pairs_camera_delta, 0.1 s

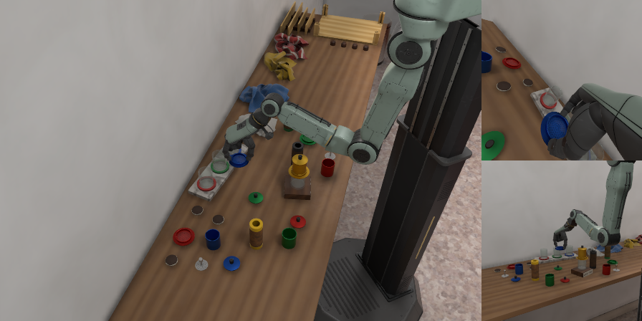R -9 -14 1722, 2 72 70, -100 0 3, 35, tips 20 19 149, 20 92 150, 8 54 75, -13 51 67. Base. Camera 2180, -3 -71 -70

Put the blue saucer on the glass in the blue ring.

position x=-14 y=-56 z=+35 rotation rx=+0.6 ry=+2.6 rz=+2.8 grip=-15 thumb thumb_x=+1 thumb_y=+20 thumb_z=-3 index index_x=+3 index_y=-21 index_z=-4 middle middle_x=+0 middle_y=+0 middle_z=+0 ring ring_x=+0 ring_y=+0 ring_z=+0 | base forward=+0 left=+0 turn_left=+0.0
